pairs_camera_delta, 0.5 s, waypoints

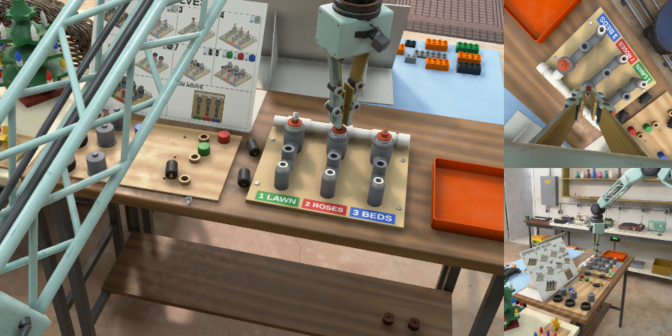R 187 -112 1317, -3 77 63, -89 27 -37, 11. Base. Camera 1662, 3 -77 -63

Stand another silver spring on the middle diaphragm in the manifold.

position x=+0 y=+2 z=+1 rotation rx=+0.1 ry=+0.0 rz=+0.0 grip=+15 | base forward=+0 left=+0 turn_left=+0.0
